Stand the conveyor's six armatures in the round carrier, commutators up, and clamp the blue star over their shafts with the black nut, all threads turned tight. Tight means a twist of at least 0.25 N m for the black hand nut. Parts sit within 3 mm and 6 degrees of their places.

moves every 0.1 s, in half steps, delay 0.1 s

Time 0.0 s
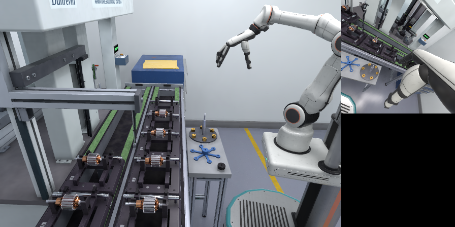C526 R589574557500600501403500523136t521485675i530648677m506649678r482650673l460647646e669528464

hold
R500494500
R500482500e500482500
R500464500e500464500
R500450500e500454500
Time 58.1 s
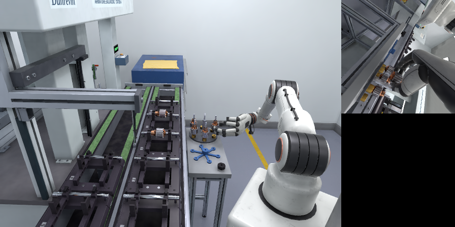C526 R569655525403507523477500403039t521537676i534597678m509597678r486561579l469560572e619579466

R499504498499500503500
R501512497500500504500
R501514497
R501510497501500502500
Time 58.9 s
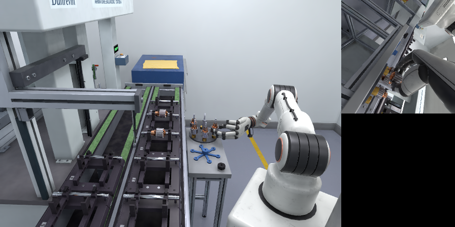C526 R569661525403505523477500403039t521537676i534597678m509597678r486561579l469560572e619585467

hold
hold
R499496498
hold
hold
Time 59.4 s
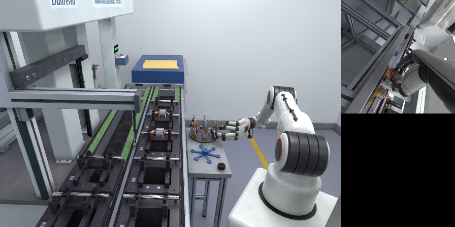C526 R569661525403505523477500403039t521537676i534597678m509597678r486561579l469560572e619586467

hold
hold
R499496498
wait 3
R499498498t500517496i499491498m499492498
Rt501500500i500499500m500499500
Rt500499500i500501500m500501500
Rt500499500i500502500m500502500
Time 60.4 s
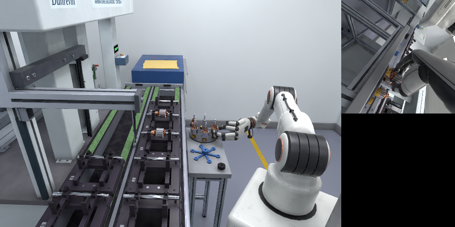C526 R569662525403505523477500403041t522535676i534597678m509598678r486561579l469560572e619586467

Rt499499500i500502500m500502500
Rt499498500i500503500m500503500
Rt499493500i500506500m500506500r500500504l501497503
Rt499494500i500505500r500498505l500498504
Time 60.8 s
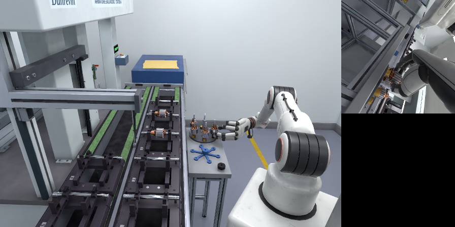C526 R569661525403505523477500403047t522533676i534601678m509601679r486561579l469560572e619586467

Rt500496500m500503499r500497510l501497508
Rr500499505l500500505
R507494496r500499503l501499503
R518488495r500500503l500500502
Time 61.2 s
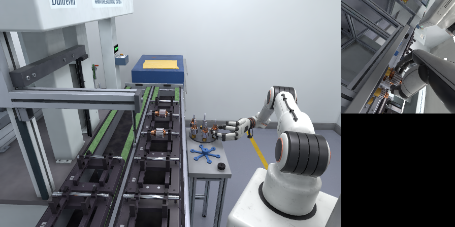C526 R569661525403505523477500403056t521528676i534605678m509605678r486558588l469557580e619586467

R528478493l500500502
R535466489498498497500r500500503l501500502
R526446490497494490500r500500503l501500502
R505428493495488480500l501500502
